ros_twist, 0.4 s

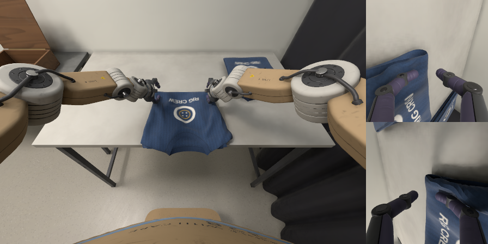R 668 -125 54, 72 8 -69, -69 0 -73, 30, tips 0 -24 146, 0 23 146. L 670 120 52, 70 -21 -68, 69 -1 72, 30, tips 0 24 146, 0 -23 146. Base. Head 0 53. Camera 98 0 565, 60 0 -80, 0 -100 0

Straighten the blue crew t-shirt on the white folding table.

right_twist: {linear: {x: 0.010, y: 0.000, z: 0.004}, angular: {x: 0.00, y: -0.02, z: 0.00}}
right_gripper: {position: 0.035}
right_thumb: {thumb_x: 0.000, thumb_y: 0.007, thumb_z: 0.000}
right_index: {index_x: 0.000, index_y: -0.005, index_z: 0.000}
left_twist: {linear: {x: 0.009, y: -0.001, z: 0.004}, angular: {x: 0.00, y: -0.02, z: 0.00}}
left_gripper: {position: 0.036}
left_thumb: {thumb_x: 0.000, thumb_y: -0.010, thumb_z: 0.001}
left_index: {index_x: 0.000, index_y: 0.003, index_z: -0.001}
cmd_vel: {linear: {x: 0.000, y: 0.000}, angular: {z: 0.000}}
head: {pan: 0.00, tilt: 0.00}
